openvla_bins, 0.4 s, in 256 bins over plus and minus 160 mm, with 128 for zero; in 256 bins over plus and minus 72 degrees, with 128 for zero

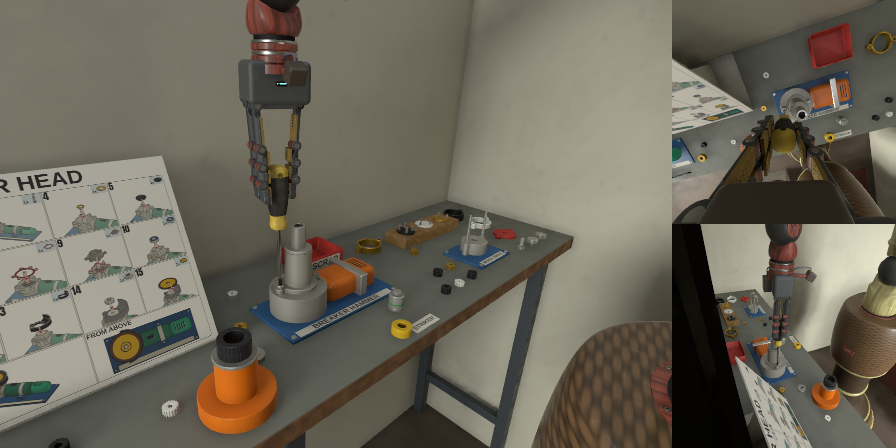R -91 -58 638, -3 93 36, 88 -14 46, 31. Camera 411, 3 -93 -36

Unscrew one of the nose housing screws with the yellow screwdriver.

127 129 124 131 44 95 42
